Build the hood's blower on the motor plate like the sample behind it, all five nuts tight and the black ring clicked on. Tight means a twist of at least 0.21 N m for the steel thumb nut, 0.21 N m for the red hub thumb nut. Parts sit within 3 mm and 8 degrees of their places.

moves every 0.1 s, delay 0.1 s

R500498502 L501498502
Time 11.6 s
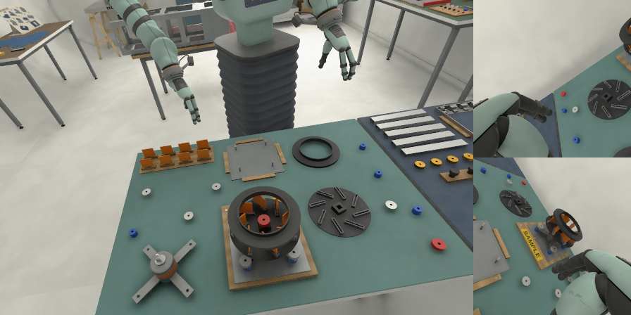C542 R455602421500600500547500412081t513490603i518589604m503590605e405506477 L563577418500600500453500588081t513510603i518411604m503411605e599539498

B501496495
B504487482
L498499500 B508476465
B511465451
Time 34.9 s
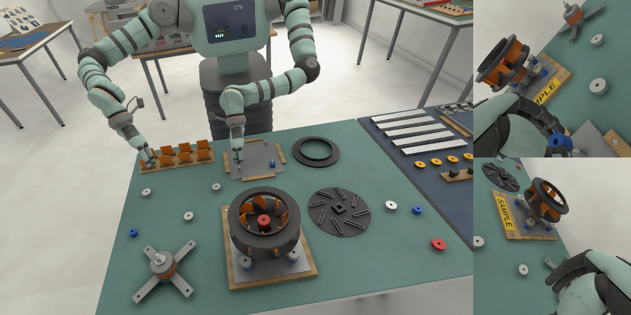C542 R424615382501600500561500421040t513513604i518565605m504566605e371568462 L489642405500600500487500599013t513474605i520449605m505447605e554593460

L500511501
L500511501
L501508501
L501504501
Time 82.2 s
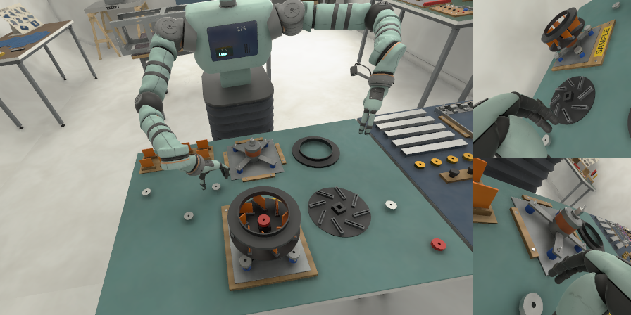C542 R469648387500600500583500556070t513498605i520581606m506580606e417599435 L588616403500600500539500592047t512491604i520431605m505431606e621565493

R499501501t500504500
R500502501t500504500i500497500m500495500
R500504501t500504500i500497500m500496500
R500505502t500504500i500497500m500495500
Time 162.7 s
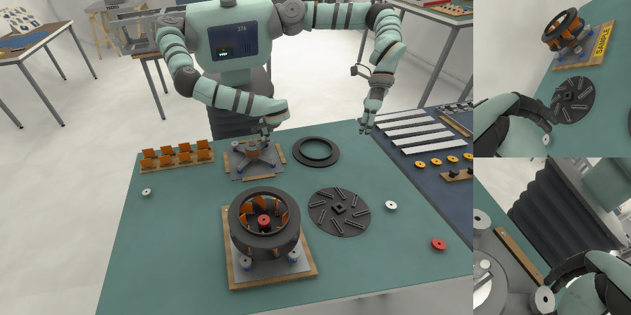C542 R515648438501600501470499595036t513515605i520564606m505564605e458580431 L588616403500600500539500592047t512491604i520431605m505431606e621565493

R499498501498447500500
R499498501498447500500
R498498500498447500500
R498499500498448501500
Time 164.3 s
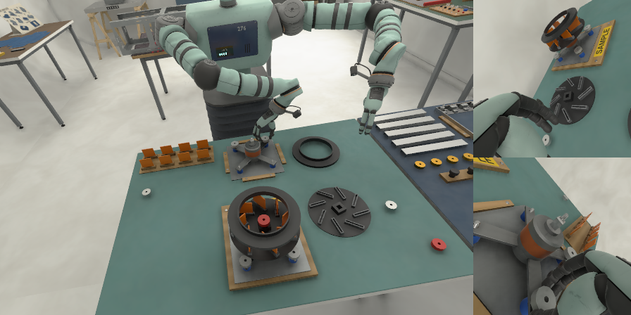C542 R515648438500600500402500480025t513520605i520557606m505558606e470578437 L588616403500600500539500592047t512491604i520431605m505431606e621565493

R499499501500518500500t501510497i499494498m500495497
R499498501500528500500t501514496i499492498m500494497
R499498501500539500500
R499498501500546500500i499492498m500493498e495506498
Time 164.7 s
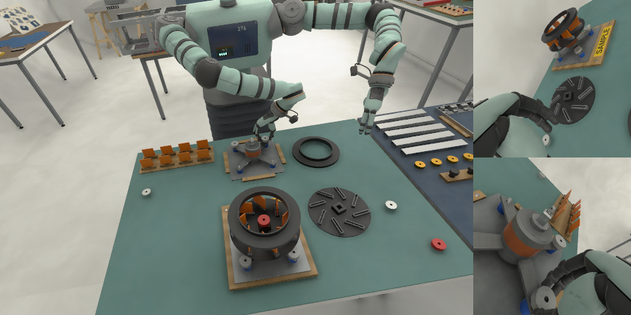C542 R515648438500600500401500515023t513521604i520557605m505557605e472577437 L588616403500600500539500592047t512491604i520431605m505431606e621565493

R499498501500550500500t502512497
R499498501500551500500
R498498501500551500500
R499498501500551499500t502515496
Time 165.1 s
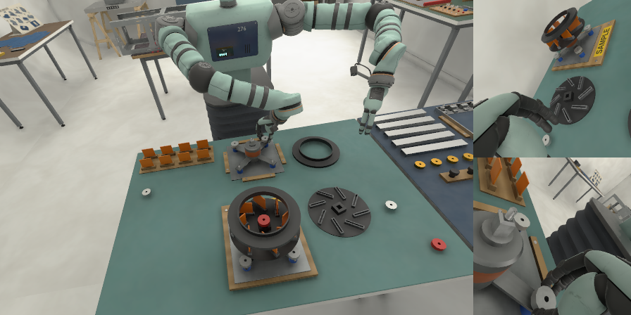C542 R515648438500600500438500579023t512521604i520557605m505557605e467579435 L588616403500600500539500592047t512491604i520431605m505431606e621565493

R499498500500551499500t503517495i498491497m499492497
R498498500500551500500t503519495i498490497m499491497
R498498501500551500500e457500491
R499498501500551499500
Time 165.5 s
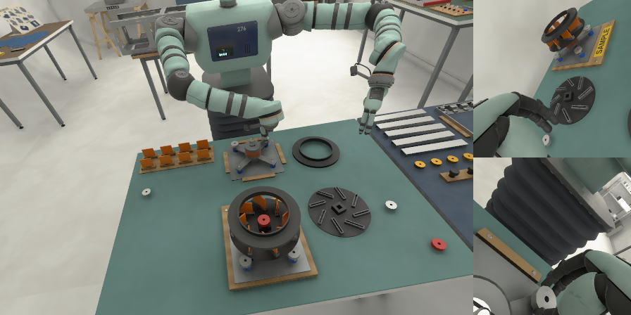C542 R515648438499600500512500599022t513522604i520556605m505557605e450581429 L588616403500600500539500592047t512491604i520431605m505431606e621565493

R499499501499551499500
R498499501499552500500e464488495
R498499500500550500500
R499499500500542499500
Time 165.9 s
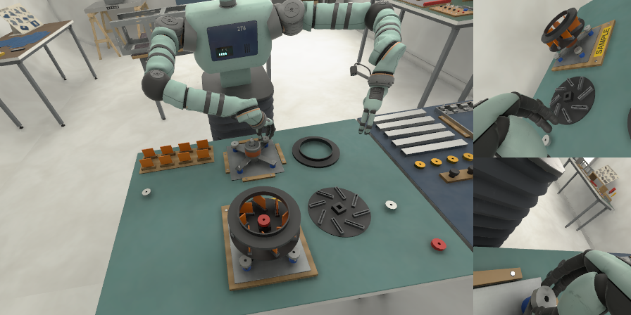C542 R515648438498600499579502562021t514522604i520557605m504556605e433578426 L588616403500600500539500592047t512491604i520431605m505431606e621565493

R499498501499534499500
R498499502499530500500e506471497
R498499503501533500500t500518494i498489497
R498499503501539500500
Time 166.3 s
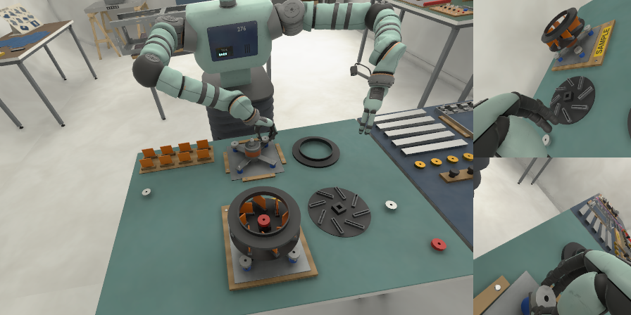C542 R515648438499600500599501514021t514522604i520557605m504556605e431565424 L588616403500600500539500592047t512491604i520431605m505431606e621565493

R498499502499545500500
R499499501499550500500
R499499501499552499500
R499499501499552500500
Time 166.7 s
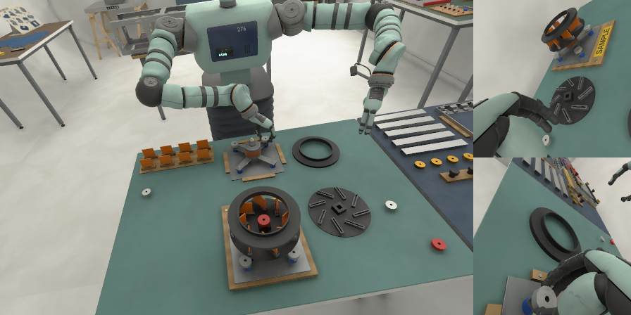C542 R515648438499600501585501447021t513523604i520556605m504557605e426583427 L588615403500600500539500592047t512491604i520431605m505431606e621565493

R499499501499552500500e532530512
R499499501499552501500
R498498501499548501500e537524515
R499498501499537501500
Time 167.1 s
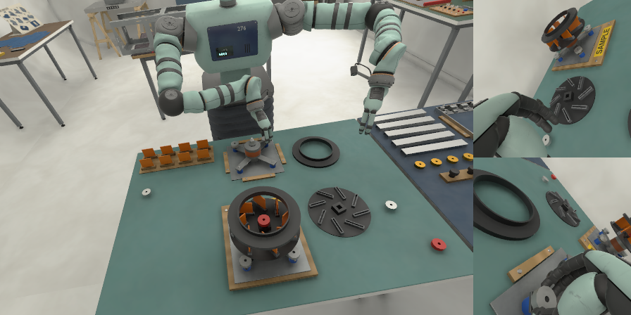C542 R515648438501600501523501403022t513522604i520556605m504557605e437597433 L588616403500600500539500592047t512491604i520431605m505431606e621565493

R499498501499524501500
R498498501500512501500t502516496i499491498m501492497
Rt501512497i499493498m501494498
hold
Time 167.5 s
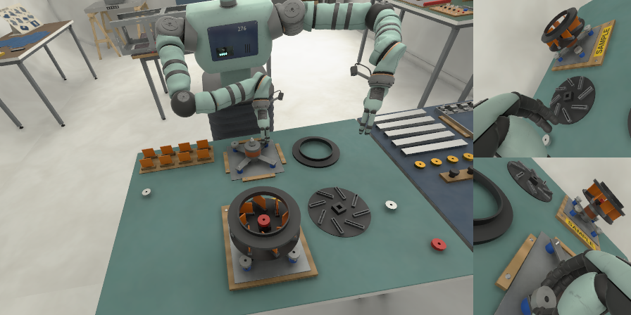C542 R515648438500600501492501400022t513522604i520556605m505556605e446601436 L588616403500600500539500592047t512491604i520431605m505431606e621565493

hold
Rt501508498i499496499m500496499
Rt500501500i500499500m500499500
R498498501500499500500t500499500i500501500m500501500
R498499501500497500500t500499500i500502500m500501500
R499499501500494500500t500498500i500502500m500502500
